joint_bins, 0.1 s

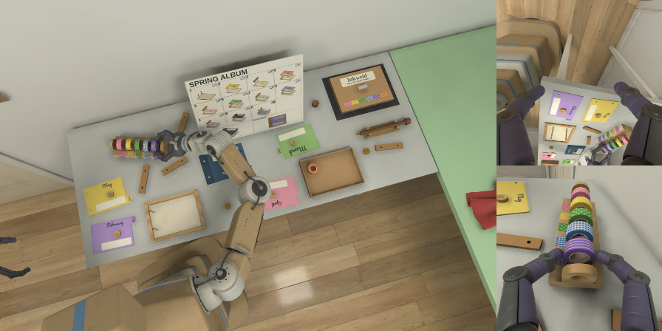R joints 66 47 -52 72 -54 15 134, 587 -242 56, 48 71 -51, 86 -50 11, 41, tips 0 -29 146, 0 29 146. L joints 141 42 -123 98 -74 40 -30, 407 294 162, 3 -23 -97, 100 10 1, 94, tips 0 56 146, 0 -55 147. Torso joints 388. Base. Camera 95 -374 1264, 21 -12 -97, -46 -89 1

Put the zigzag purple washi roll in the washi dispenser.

131 130 130 130 124 128 131 97 128 128 128 128 128 128 128 128 128 128 128 128 128 191 128 128 128 128 128 128 128 128 128 128
